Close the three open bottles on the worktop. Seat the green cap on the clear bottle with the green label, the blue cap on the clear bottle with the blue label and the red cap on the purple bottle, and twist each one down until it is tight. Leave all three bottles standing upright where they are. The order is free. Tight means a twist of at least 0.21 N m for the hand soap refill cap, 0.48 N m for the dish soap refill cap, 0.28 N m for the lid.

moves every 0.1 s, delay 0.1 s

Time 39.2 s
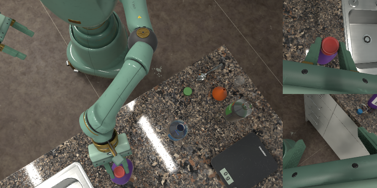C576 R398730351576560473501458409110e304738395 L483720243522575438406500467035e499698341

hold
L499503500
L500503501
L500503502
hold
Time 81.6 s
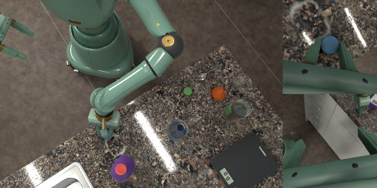C576 R398730351576560474502458409110e305738394 L464781279493590456401500515035e523715346

L533475505501493500500
L543468507501491500500
L549463508501489500500
L550461509501489500500e527485525
L550462508501489500500e522486525
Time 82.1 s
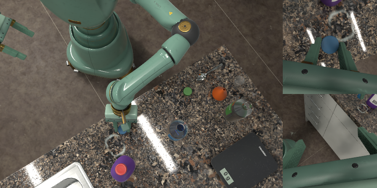C576 R399730351576560474502458409110e305738394 L486763283500590456400499499035e537708358

L550462508501489499500
L551461508501488499500
L551461508500488499500
L551461508500489499500
L550461509500489499500
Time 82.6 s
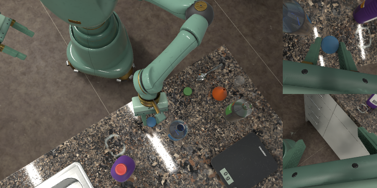C576 R399730351576560474502458409110e305738394 L513743287509590457402499479035e547705370

L546464508500489500500
L538471506499491499500
L526481504499494499500
L512491502
L503497501
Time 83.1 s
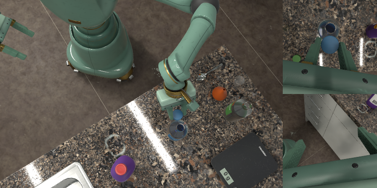C576 R399730351576560474502458409110e305738394 L530730290514590458406499466035e550704376

hold
hold
L502499494
L504500487
L506503482
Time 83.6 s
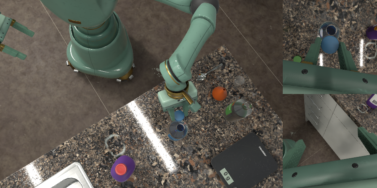C576 R399730351576560473502458409110e305738394 L530730288515590458406499466035e550703375

L506506480
L505509485
L503511491
L501507497
L500502500
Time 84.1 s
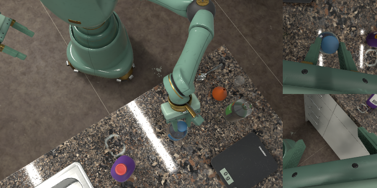C576 R399730351576560473502458409110e305738394 L533735280515590458406499466035e547703370

hold
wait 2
L500500501
L500501501
L500503501
L500505500
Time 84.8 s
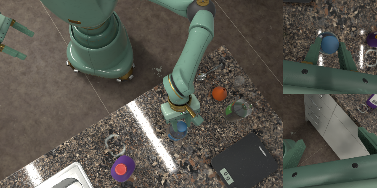C576 R398730351576560474502458409110e305738394 L533736281515589458406499466035e547703370

L500506500
L500505501
L500505501
L500505501
L500499501
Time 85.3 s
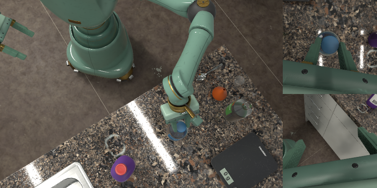C576 R398730351576560473502458409110e305738394 L533738280515589458406499466035e547705371

hold
hold
hold
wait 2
L500499500500500500540
L500499500500500500540
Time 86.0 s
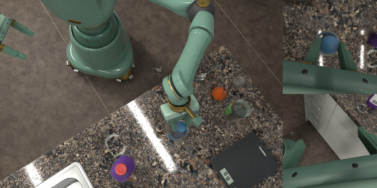C576 R399730351576560474502458409110e305738394 L533738281515589458406500466035e547705371

L499500501500500500523
hold
hold
L501499500500494503500
L500499500500485508500
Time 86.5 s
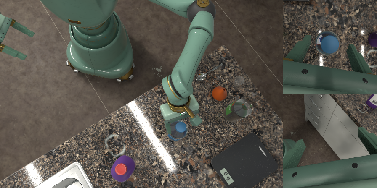C576 R399730351576560474502458409110e305738394 L532738281515590458406499465076e547705370

L499500500499472514500
L500500500498458520500
L500500500500450522500
L500501500502448522500
L500501500503447520500
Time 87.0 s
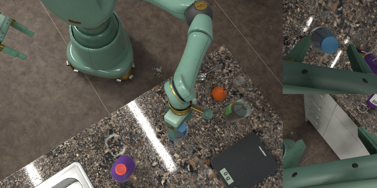C576 R399730351576560473502458409110e305738394 L532739280512593466446477419076e545704367

L500501501504446519500
L500501501506446517500
L500501501507446515500
L500501501507445512500
L500502502507444509500
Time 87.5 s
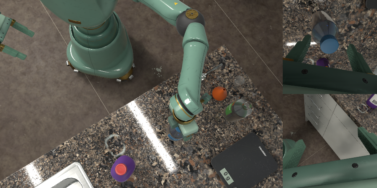C576 R399730351576560473501458409110e305738394 L533739280505599486557486419076e535703357

L499501502506444507500
L500501502506444506500
L500500502504444504500
L500500501503445502500
L500500501501449501500
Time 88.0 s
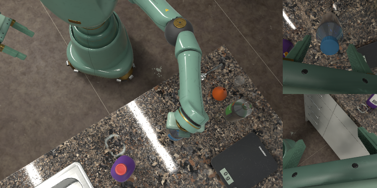C576 R398730351576560473502458409110e305738394 L532740281500600500599500510076e527703351

L499499501500457500500
L500499501500472500500
L500500500500488500500
hold
hold
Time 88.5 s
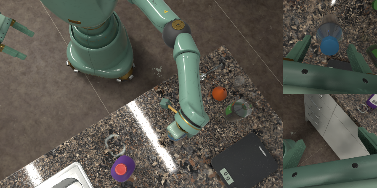C576 R398730351576560473502458409110e305738394 L532740281500600501580500560076e526703350

L500499501500500500460
L501498501500500500460
L501498500500500500460
L501499500500500500464
hold
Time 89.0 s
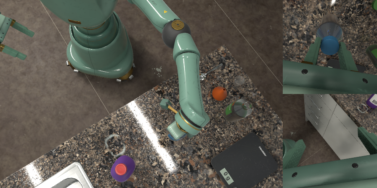C576 R398730351576560474502458409110e305738394 L533740281500600501580500560035e526703350

L500501501
L500504501500501500500
L501507500500511500500
L501509500500525500500
L501512500501538500500
